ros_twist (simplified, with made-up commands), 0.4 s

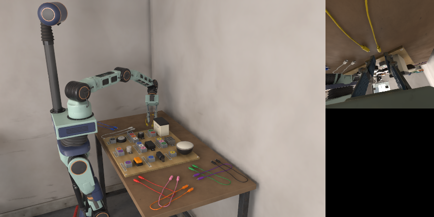R 537 166 50, -29 -64 -71, 91 -41 0, 31. Base. Camera -202 -1692 873, 38 86 -35, 91 -41 -1

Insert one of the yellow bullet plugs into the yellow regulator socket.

twist: {linear: {x: 0.005, y: 0.001, z: -0.023}, angular: {x: 0.00, y: 0.00, z: 0.00}}
gripper: {position: 0.022}
cmd_vel: {linear: {x: 0.000, y: 0.000}, angular: {z: 0.000}}
